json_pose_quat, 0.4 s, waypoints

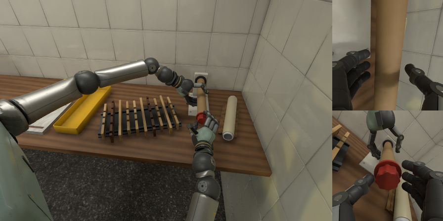R 729 -44 120, 78 62 -1, 44 -54 72, 50, tips 0 -34 145, 23 33 147, 0 33 147, -23 33 147. L 875 78 123, 64 -50 -58, 37 -47 80, 63, tips 0 41 145, 23 -39 147, 0 -39 147, -23 -39 147. Base. Camera 206 -361 630, 55 57 -61, 72 -69 0
{"right": {"position": [0.729, -0.044, 0.120], "rotation": [0.049, 0.527, 0.479, 0.700], "gripper": 0.050, "thumb": [0.000, -0.034, 0.145], "index": [0.023, 0.033, 0.147], "middle": [0.000, 0.033, 0.147], "ring": [-0.023, 0.033, 0.147]}, "left": {"position": [0.875, 0.078, 0.123], "rotation": [0.394, 0.826, 0.331, 0.229], "gripper": 0.063, "thumb": [0.000, 0.041, 0.145], "index": [0.023, -0.039, 0.147], "middle": [0.000, -0.039, 0.147], "ring": [-0.023, -0.039, 0.147]}, "base": [0.000, 0.000, 0.000]}

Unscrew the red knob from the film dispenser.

{"right": {"rotation": [0.048, 0.525, 0.479, 0.702], "gripper": 0.046, "thumb": [0.000, -0.032, 0.145], "index": [0.023, 0.030, 0.147], "middle": [0.000, 0.030, 0.147], "ring": [-0.023, 0.030, 0.147]}, "left": {"position": [0.876, 0.078, 0.122], "rotation": [0.394, 0.826, 0.332, 0.231], "thumb": [0.000, 0.042, 0.145], "index": [0.023, -0.040, 0.147], "middle": [0.000, -0.040, 0.147], "ring": [-0.023, -0.040, 0.147]}}
